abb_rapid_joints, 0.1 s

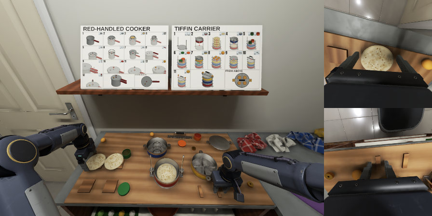R joints 17 9 10 125 -30 47 14, 335 -273 38, 0 0 -100, 1 100 0, 36. L joints 21 31 -1 82 -21 61 -95, 492 418 44, 0 0 -100, 99 13 0, 110. Torso joints 435. Base. Head 0 31. Camera 63 0 652, 86 0 -51, 0 -100 0
T_ROB_R: MoveAbsJ [16.7,9.0,10.1,125.5,-29.6,47.0,14.3], vmax, fine, tool0;
T_ROB_R: g_MoveTo 35.8;
T_ROB_L: MoveAbsJ [21.0,31.0,-0.7,81.5,-20.7,61.5,-95.0], vmax, fine, tool0;
T_ROB_L: g_MoveTo 109.7;
Set_torso [434.6];
Set_base [0.0,0.0,0.0];
Set_head [0.0,30.8];

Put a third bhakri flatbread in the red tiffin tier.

T_ROB_L: MoveAbsJ [21.1,31.9,-0.9,82.6,-21.0,59.5,-94.4], vmax, fine, tool0;
Set_base [0.0,-0.1,0.0];
Set_head [-0.1,30.9];
